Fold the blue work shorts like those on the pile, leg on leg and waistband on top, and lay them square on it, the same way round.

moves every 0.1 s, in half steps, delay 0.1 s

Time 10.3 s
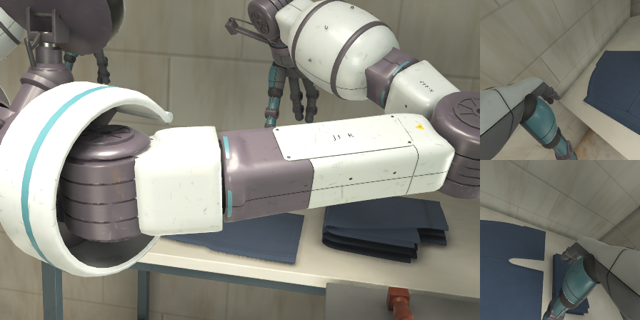C516 R533561544500600501556499583119t521486652i530630654m506630655e584546436 L404561627501600500444500417119t522514652i530370654m506370654e306575568

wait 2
R500502500 L500502500
Re500496496 Le494492494
Re499490494 Le492486491
R500500500e500486493 Le488480489
Re500488493 L500502500e487478487
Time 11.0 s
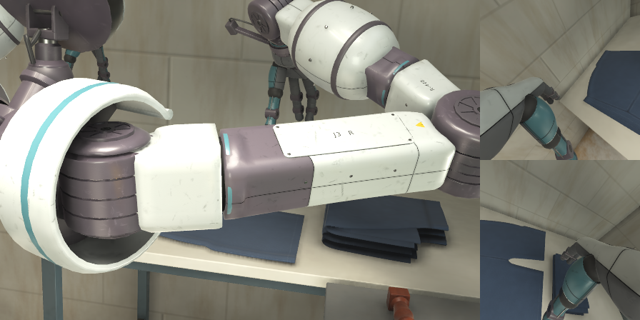C516 R533561544500600501556499583119t521486652i530630654m506630655e584545435 L404561627501600500444500417119t522514652i530370654m506370654e304572566

Re499486491 Le486474485
Re498480489 Le483470485
Re499482491 Le483470485
Re499484491 Le486472485
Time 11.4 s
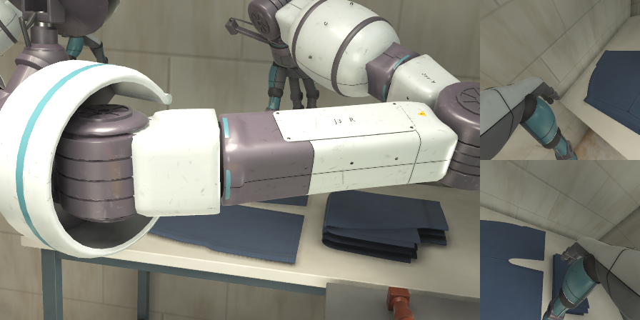C516 R533561545500600501556499583119t521486652i530630654m506630655e583542433 L404561627501600500444500417119t522514652i530370654m506370654e302568564

R500500500e498480489 Le484466482
Re498476489 Le480458479
Re498476489 L500502500e481458481
Re498478489 Le485460483
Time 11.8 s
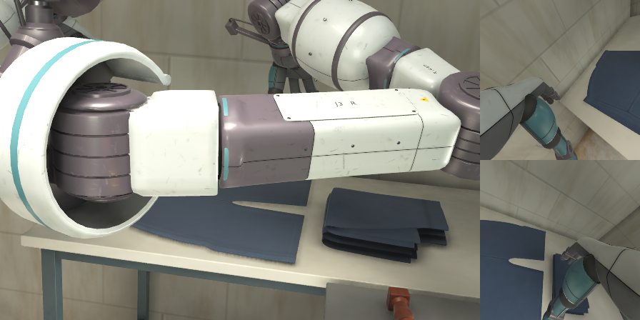C516 R533562544500600501556500583119t521486652i530630654m506630655e583538431 L404561627501600500444500417119t522514652i530370654m506370654e299562561

Re498476489 Le485460483
Re498474489 Le485458483
Re498476489 Le485458483
Re498474489 L500500500e486456485
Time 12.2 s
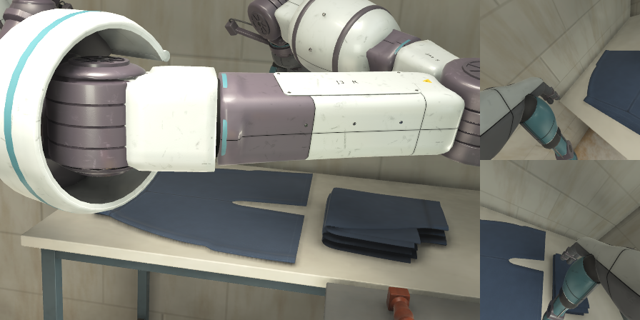C516 R533562544500600500556500583119t521486652i530630654m506630655e582532429 L404561627501600500444500417119t522514652i530370654m506370654e295551557

Re497474492 Le487458487
R499500498e497478492 Le491466489
Re497478492 L500500500e491466489
Re497476492 Le491466489
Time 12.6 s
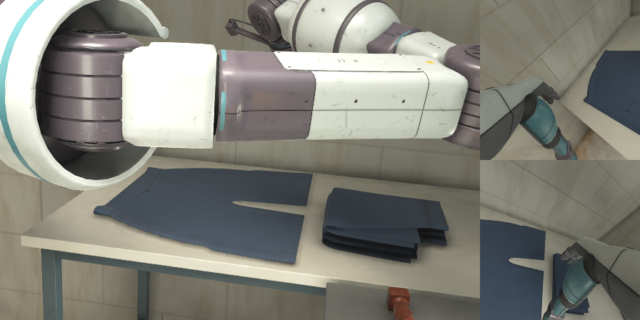C516 R533562544500600500556500583119t521486652i530630654m506630655e582528428 L404561627500600500444500417119t522514652i530370654m506370654e293546555

Re496478493 L500500500e492466491
Re496476493 L500498500e494466490
R500498500e495470492 L500498500e493462488
Re496474493 Le495468492
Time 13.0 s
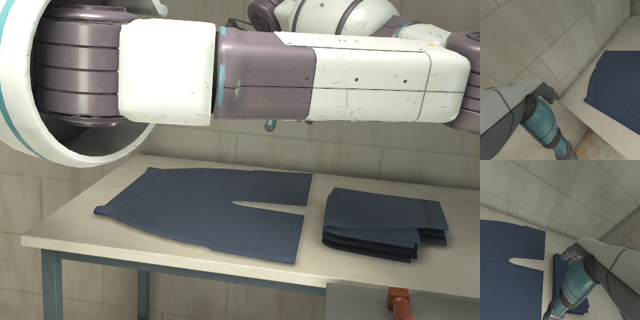C516 R533561544500600501556499583119t521486652i530630654m506630655e581523426 L404561627501600500444500417119t522514652i530370654m506370654e292539553

R500498500e497484495 L500498500e496478493
Re499494498 L500500500e498490497
Le499490498
hold
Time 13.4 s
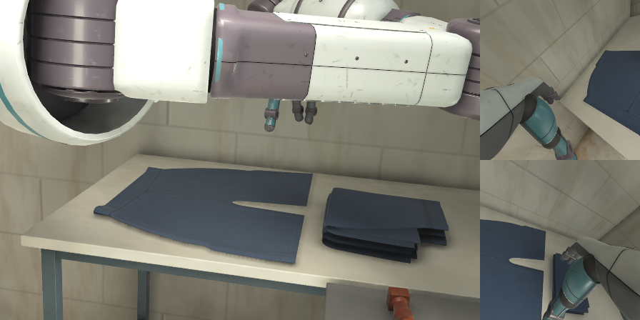C516 R533561544500600501556499583119t521486652i530630654m506630655e581519425 L404561627501600500444500417119t522514652i530370654m506370654e291534551

hold
hold
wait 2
R502498499 L503498501 B500500501
R506498494500502500500 L509498499500502500500 B500500503
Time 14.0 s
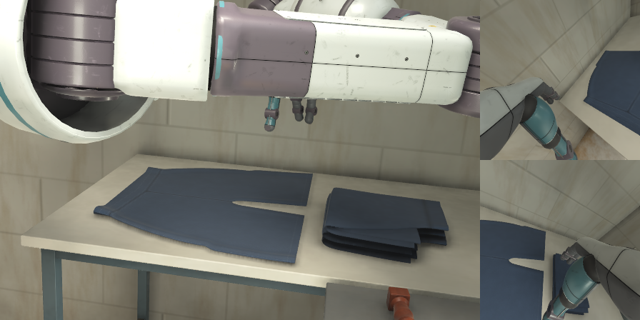C516 R533561544500600501556500583119t521486652i530630654m506630655e581519425 L404561627501600500444500417119t522514652i530370654m506370654e291533551

R509498488 L516500499 B501499506
R513500483500504500500 L523500500500504500500 B501499509
R517500478500506500500 L532500502500506500500 B502498512
R519500474500506500500 L536498501500506500500 B502498515
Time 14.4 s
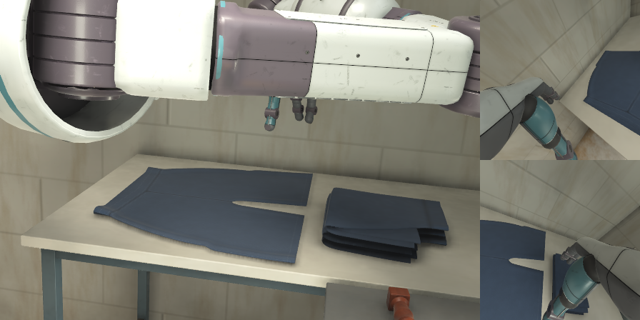C516 R533561544500600501556499583119t521486652i530630654m506630655e581519425 L405561627501600500444500417119t522514652i530370654m506370654e292536552

R521498470500506500500 L542500500500506500500 B503498517
R525500465500508500500 L548498498500508500500 B503498519
R528498461500508500500 L551500499500508500500 B503497520
R530498460500508500500 L556500498500508500500 B503497522
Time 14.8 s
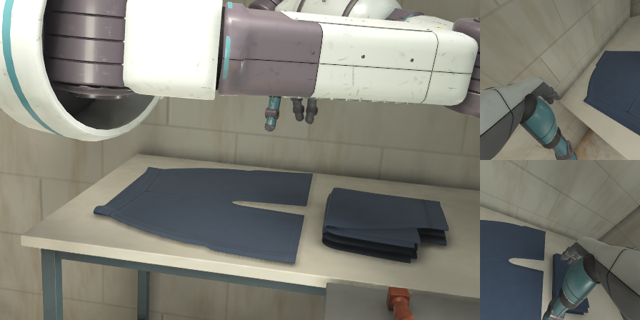C516 R533561544500600501557499582119t521486652i530630654m506630655e583519427 L405561627501600500443500418119t522514652i530370654m506370654e294542552

R532498457500510500500e506492449 L558500499500510500500 B503497524
R531500455500510500500 L561498500500510500500 B503497525
R531500455499510498500 L559500501500510500500 B503497525
R532500457497510499500 L560500498500510500500 B503497524
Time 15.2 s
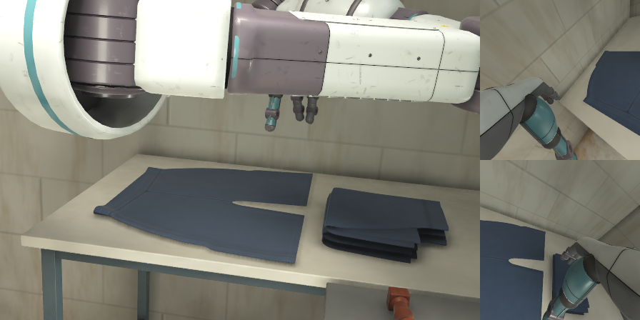C516 R533561544500600501556499583119t521486652i530630654m506630655e586518428 L405561627501600499444500417119t522514652i530370654m506370654e297549551

R532500457498510501500 L558500499500510500500 B503497524
R531498459500510500500 L558500499500510500500 B503497523
R528498461500508500500 L554498499500508500500 B503497522
R524500464500508500500 L549500500501508502500 B503497520
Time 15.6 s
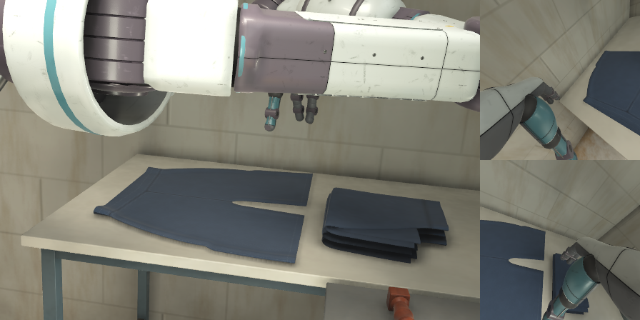C516 R533561544500600501557499582119t521486652i530630654m506630655e588518430 L405561627501600499443500418119t522514652i530370654m506370654e300553550

R524502466500508500500 L545500500503508501500 B503497519
R521500470500506500500 L541500498502506499500 B502498517
R519500474500504500500 L535500499499504498500e521500515 B502498514
R515500479500504500500 L526500500500504500500 B502499511
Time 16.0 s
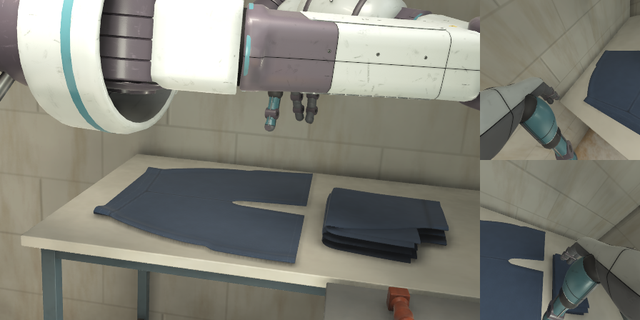C516 R533561545500600501556499583119t521486652i530630654m506630655e590518432 L405561627501600500444500417119t522514652i530370654m506370654e302555549

R511500484500504500500 L519498500500504500500 B501499508
R506500491 L513502499 B501499506
R502498496 L507500500
hold
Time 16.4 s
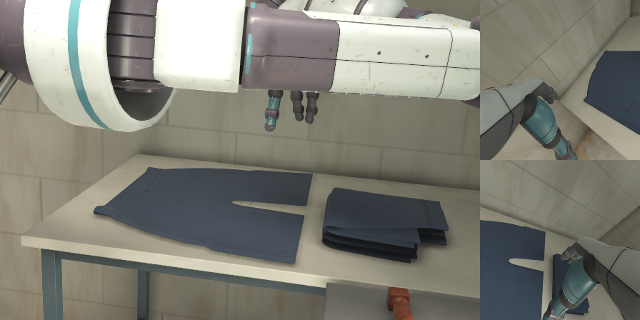C516 R533561545500600501556499583119t521486652i530630654m506630655e591518432 L404561627501600500444500417119t522514652i530370654m506370654e302555549

hold
hold
R502500515500498500500t500501500i500499500m500499500 L507502503500498500500t500499500i500501500m500501500
R506500532500496500500t500504501i500496501m500495500 L517504508500496500500t500496501i500504501m500505500
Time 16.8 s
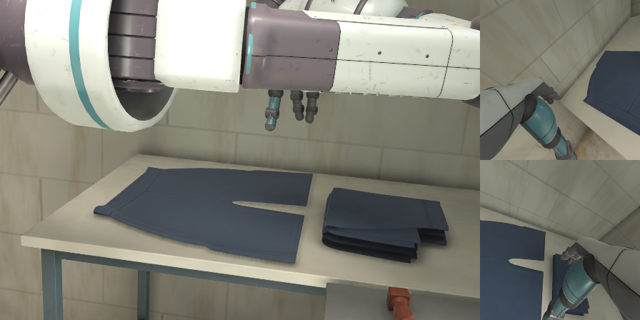C516 R533561545500600501556499583119t521487652i530629654m506630654e591518433 L405561627501600500444500417119t522513652i530371654m506370654e303555549

R508502547500494500500t500507501i500493501m500492500 L525506513500494500500t500493501i500507501m500508500
R509504553500494500500t500510501i500491501m500490500 L530508514500494500500t500490501i500509501m500510500
R511506559500494500500t500511500i500489500m500489500 L532510513500494500500t500489500i500510500m500511500
R511506564500492500500t500511500i500489500m500489500 L533512515500492500500t500489500i500511500m500511500
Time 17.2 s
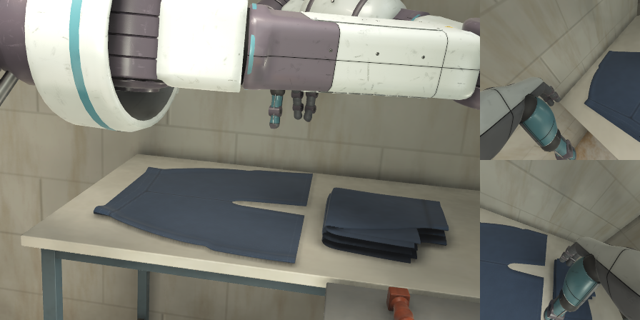C516 R535562554500600501553500585105t522495653i530620655m506621654e591519438 L410562629501600499447500415105t522505653i530380655m506379654e307556552

R511508571500492500500t500511500i500490500m500489500e494502546 L534514517500490500500t499489500i500510500m500511500
R514512576502490499500t500511500i500490500m500489500e493502545 L537516517501490502500t499489500i500511500m500511500
R515514580502490499500t500511500i500490500m500489500e490506549 L539520518501490502500t500489500i500511500m500511500
R516518582503490501500t500501500i500501500m500499500e486510553 L540522520502488499500t500499500i500499500m500501500
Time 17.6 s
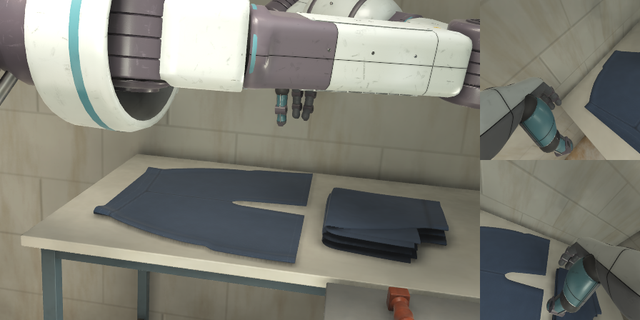C516 R537563569500600500547500588078t522509653i530607655m506607654e589520448 L417565632500600499453500412078t521491653i530393655m506393654e314558555

R515522585501490502500t500509500i500496500m500497500e486510553 L542528519502488499500t501491500i500504500m500503500
R515524588502488499500t499500500i500499500 L542530519500488500500t500500501i500501500
R516526589502488499500t500504500m500495500 L540530520501488502500t500496500m500505500
R516532589502488499500t500502500i500496500m500495500 L539534518501488502500t500498500i500504500m500505500
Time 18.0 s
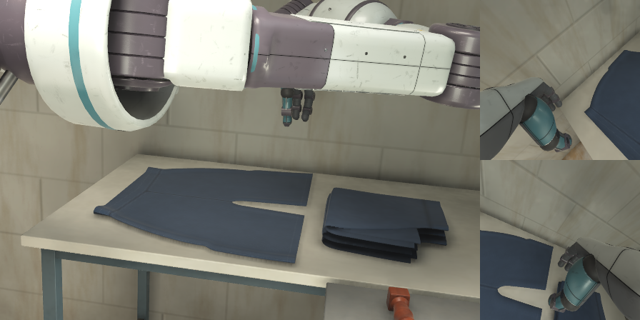C516 R541568589500600500539500592069t521514653i530603655m506603655e585523462 L427571637500600499462499408069t522486654i530397655m506397654e325562559

R518534590503488501500t501509500i500494500m500497500e478516559 L539536518502488499500t500490499i500506500m500503500
R516534589503488501500t501522498i500486499m500494499e477512557 L539538518502486499500t501476497i500516499m500507499
R515536588502488499500t500499500i500499500m500499500e473514559 L537542514502486499500t500501500i500501500m500501500
R515538588502488499500t499494500e470516558 L536540516501488502500t500507500
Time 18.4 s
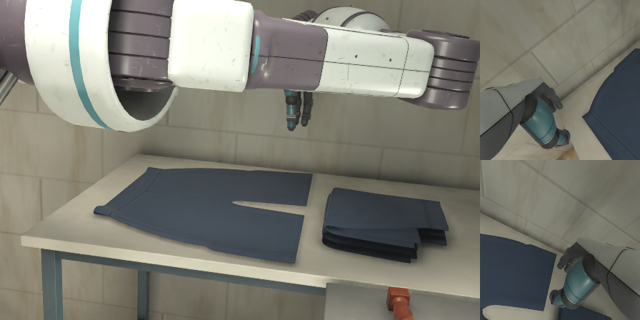C516 R545575607500600499531501595046t522529653i530593654m506597654e580525475 L435579640500600500471500404044t522470652i530408654m506403654e333566561

R515544585502488499500i500506500e469520557 L533542515501488502500
R516544582503488501500t500495500m500501500e468520555 L530542514500488500500
R514544579502488499500 L526544512502488499500m500499500
R514540576502488499500 L526542512502490499500
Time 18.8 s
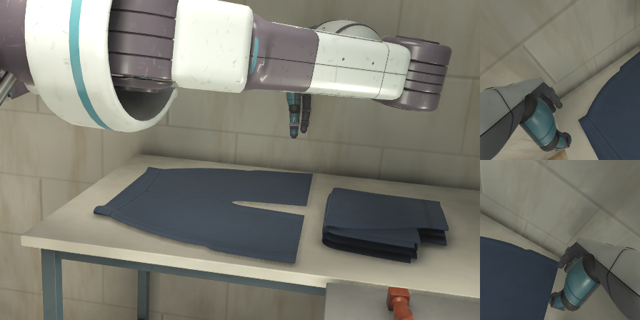C516 R548584624500600499523501597062t521517653i530599655m506599654e573529488 L441588643500600500479500402062t522483653i530401655m506401654e340569562

R511544571502492499500 L524546509
R512550568 L522548510
R511556564 L520548509
R511560559e455522549 L517548508e511514495
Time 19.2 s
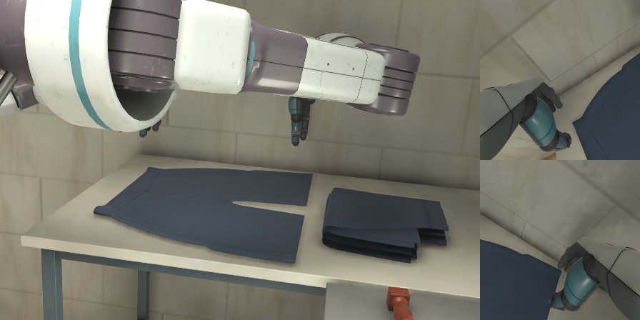C516 R550592636500600499519501598062t521517653i530599654m506599654e567533497 L445596645500600500481500402062t522483653i530401655m506401654e344572561

R509560553e456522546 L516548507e508512495
R508560547e455524542 L515546505
R507558541 L512542504
R506552536 L509538504
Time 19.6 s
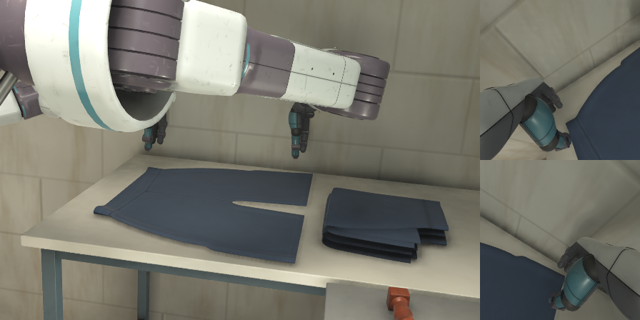C516 R552604647500600499519501598062t521517653i530599654m506599654e557538507 L449606646500600500481500402062t522483653i530401655m506401654e347575560

R506542532 L507532503
R505536523 L506526501
R501522513 L503514501
hold
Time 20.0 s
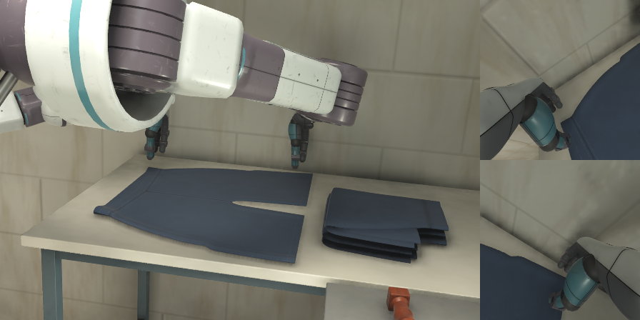C516 R554612653500600499519501598062t521517653i530599654m506599654e549542514 L450612646500600500481500402062t522483653i530401655m506401654e348578559

hold
R502498499
L500502500
R501506502 L501506502
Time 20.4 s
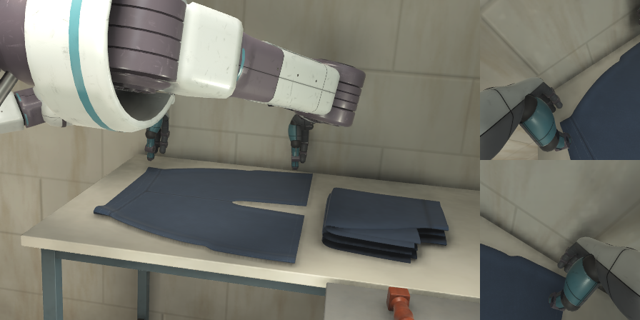C516 R554612653500600500519500598062t521517653i530599654m506599654e548543514 L450612646500600500481500402062t522483653i530401655m506401654e348578559

R499514503 L502512499
R500520504 L502518499
R502522503501498502500 L502524496
R502524503 L502526496
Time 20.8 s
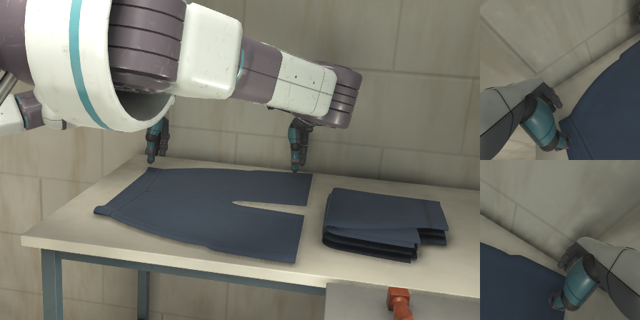C516 R554615654500600500519500598062t521517653i530599654m506599654e547544515 L450615646500600500481500402062t522483653i530401655m506401654e349579558

R501526502 L502524496
R500520504 L502518499
R500514504 L500516500
R499508503 L500510500
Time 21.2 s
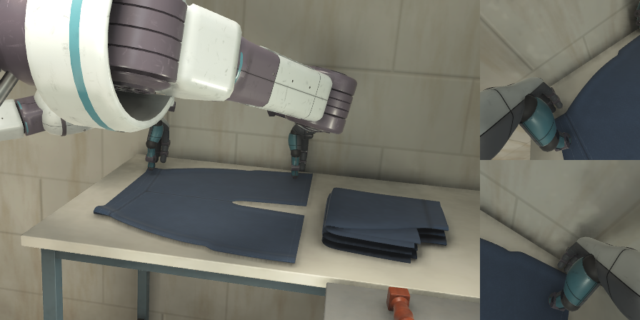C516 R554620654499600500518500598062t521517653i530599654m506599654e544547516 L451620646500600500481500402062t522483653i530401655m506401654e349581557

hold
hold
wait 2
R500504500 L500504500
R500506500 L500506500
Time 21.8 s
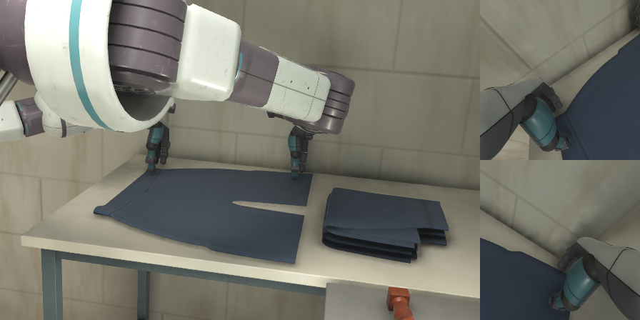C516 R554620655500600500518500598062t521517653i530599654m506599654e544547516 L451620646500600500481500402062t522483653i530401655m506401654e349582557

R500508500 L500508500
R500506500 L500506500
R500508500 L500508500
R500508500 L500508500
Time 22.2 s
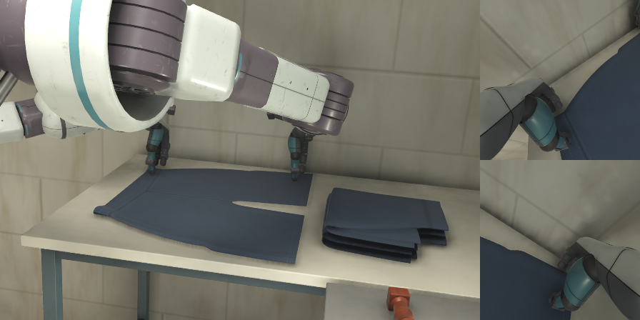C516 R554622655500600500518500598062t521517653i530599654m506599654e543548517 L451622646500600500481500402062t522483653i530401655m506401654e349582556

R500508500 L500508500
R500510500 L500508500
L500508500
L501508502
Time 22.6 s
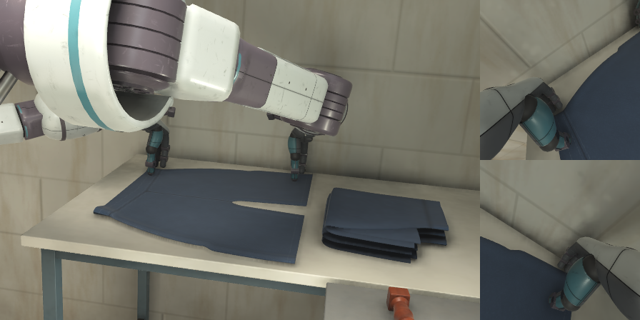C516 R554622655500600500518500598062t521517653i530599654m506599654e542548517 L451623645500600500481500402062t522483653i530401655m506401654e349583556

L501506502
L501508502
L501508502
R500508500 L501508502t500500501
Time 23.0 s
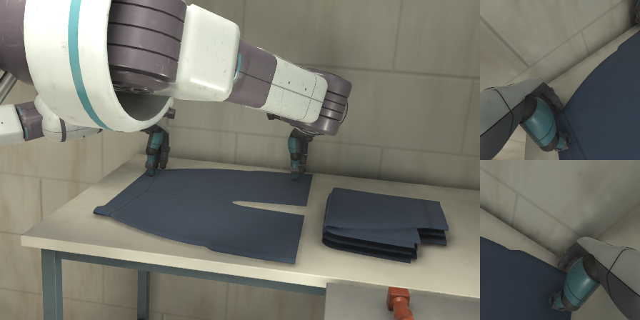C516 R554622655500600500518500598062t521517653i530599654m506599654e542548517 L451624645500600500481500402062t521484653i530401655m506401654e349583556

Rm500501500
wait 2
Rt500499501
R500510500497500499500 L498510501498500501500
R500512500494500501500 L499510503497500502500
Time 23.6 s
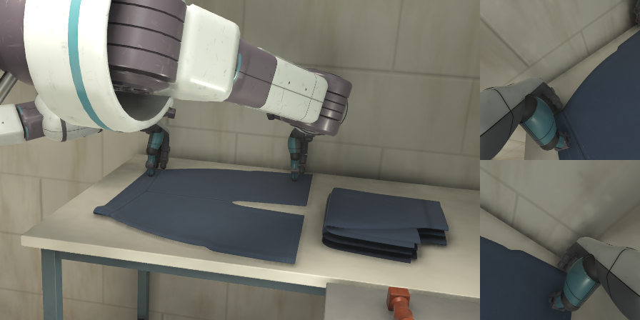C516 R554622654500600500518500598062t521517653i530599654m506600654e542548517 L451624645500600499481499402062t521483654i530401655m506401654e350583556

R501512502492500503500m500499500 L499512503494498501500
R500514500491500501500 L499512503492498503500
R500514500493500500500
R500512500t500500499 L501512502
